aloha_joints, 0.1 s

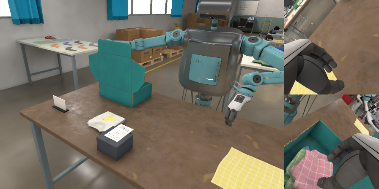R joints 45 69 -26 70 109 -102 -94, 413 -487 953, 0 2 -100, 1 100 2, 44, tips 15 18 125, 21 76 125, 4 77 125. L joints 67 63 -73 115 48 -58 47, 508 268 903, 0 0 -100, -98 20 0, 31, tips 16 -24 124, 21 -70 125, 4 -69 125. Torso joints 300. Base. Camera 1413 340 1395, -76 -50 -42, -56 83 3
[1.178, 1.107, -1.280, 2.004, 0.832, -1.015, 0.813, 0.32, 0.016, -0.024, 0.124, 0.021, -0.070, 0.125, 0.004, -0.069, 0.125, 0.791, 1.212, -0.447, 1.216, 1.894, -1.777, -1.634, 0.46, 0.015, 0.018, 0.125, 0.021, 0.076, 0.125, 0.004, 0.077, 0.125, 0.300, 0.000, 0.000, 0.000]

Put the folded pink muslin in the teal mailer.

[1.178, 1.108, -1.280, 2.004, 0.832, -1.015, 0.812, 0.32, 0.016, -0.024, 0.124, 0.021, -0.070, 0.125, 0.004, -0.069, 0.125, 0.844, 1.134, -0.492, 1.083, 1.812, -1.841, -1.798, 0.46, 0.015, 0.017, 0.125, 0.021, 0.076, 0.125, 0.004, 0.077, 0.125, 0.300, 0.000, 0.000, 0.000]
